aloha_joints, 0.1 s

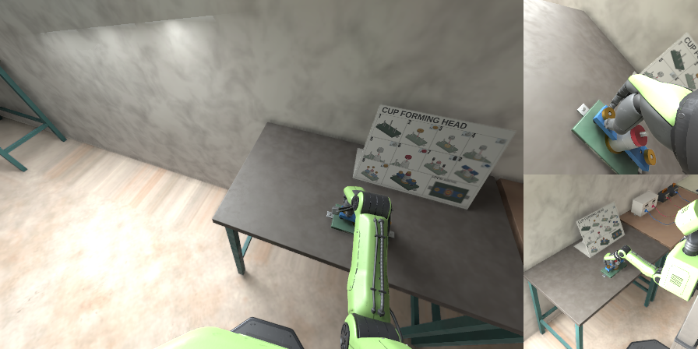R joints 15 1 89 -67 -8, 571 -167 70, 1 -9 -100, 99 11 0, 9, tips 11 30 123, 15 65 125, 7 44 63, -10 42 56. Torso joints 803. Base. Camera 123 18 752, 60 15 -78, 25 -97 0
[0.256, 0.012, 1.562, -1.164, -0.139, 0.10, 0.011, 0.030, 0.123, 0.015, 0.065, 0.125, 0.007, 0.044, 0.063, -0.010, 0.042, 0.056, 0.803, 0.000, 0.000, 0.000]

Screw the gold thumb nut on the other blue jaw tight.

[0.258, 0.020, 1.558, -1.171, -0.030, 0.00, 0.020, 0.069, 0.104, 0.024, 0.024, 0.103, 0.007, 0.044, 0.063, -0.010, 0.041, 0.057, 0.803, 0.000, 0.000, 0.000]
